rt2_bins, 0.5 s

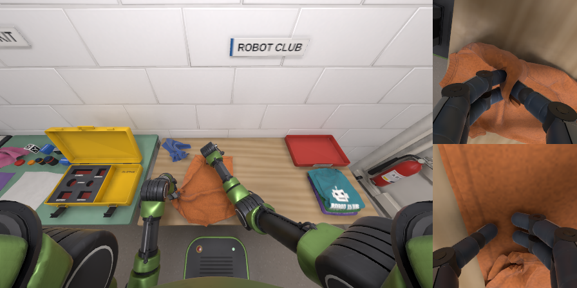R 620 43 20, 3 5 -100, -100 9 -3, 16, tips 0 -17 146, 12 16 147, -12 15 146. L 358 203 137, 1 -14 -99, 96 27 -3, 0, tips 0 10 146, 12 -5 148, -12 -5 147. Base. Head 0 52. Camera 108 1 856, 61 0 -79, 0 -100 0

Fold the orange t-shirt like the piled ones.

0 136 126 127 128 128 126 222 128 128 128 128 128 128 128 128 128 128 128 128 128 128 128 255 128 128 128 128 128 128 128 128 128 128 128 128 128 128
